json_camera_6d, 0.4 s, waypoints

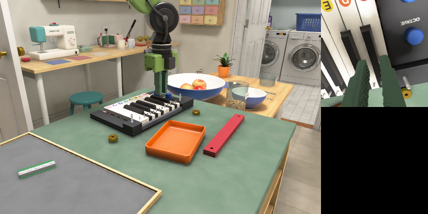R 2 -42 816, -1 93 37, 64 -28 71, 17. Camera 1158, 1 -93 -37
{"arm": {"position": [0.002, -0.042, 0.816], "rotation": [-0.766, -0.242, 0.595, 0.643, -0.279, 0.714], "gripper": 0.017}}

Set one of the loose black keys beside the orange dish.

{"arm": {"position": [-0.005, -0.038, 0.823], "rotation": [-0.767, -0.246, 0.593, 0.641, -0.278, 0.715], "gripper": 0.017}}
